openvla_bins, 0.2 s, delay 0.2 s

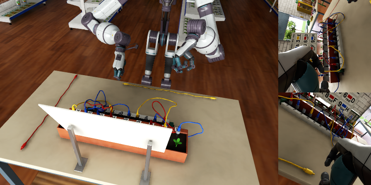R -126 -102 1320, -3 75 66, -27 63 -73, 9, tips 24 37 133, 26 79 135, 8 54 93. L 251 -110 1064, 25 97 9, 91 -26 33, 12, tips 24 -35 133, 26 -81 135, 9 -54 93. Base. Camera 861, 4 -75 -66

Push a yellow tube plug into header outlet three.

128 129 128 128 130 129 19 128 128 128 128 128 128 128 128 128 128 128 128 128 128 128 26 128 128 128 128 128 128 128 128 128 128 128 128
